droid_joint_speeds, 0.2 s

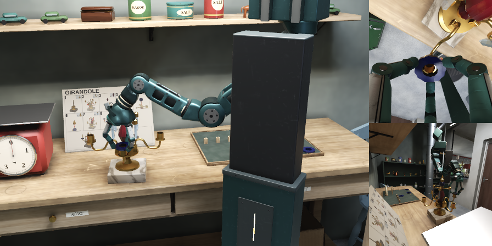R joints -117 43 76 6 -79 162, -178 520 194, 8 8 -99, 68 -73 0, 49, tips 0 -33 153, 28 16 152, -29 17 152. Torso joints 775. Base. Camera -1200 -399 761, 79 51 -34, 53 -85 -1

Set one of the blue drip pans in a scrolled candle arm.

[0.14, 0.04, -0.13, 0.30, 0.03, 0.02, 0.76, 0.000, 0.000, 0.000, 0.000, -0.005, 0.000, -0.005, 0.000, 0.000, 0.000, 0.000, 0.000, 0.00]
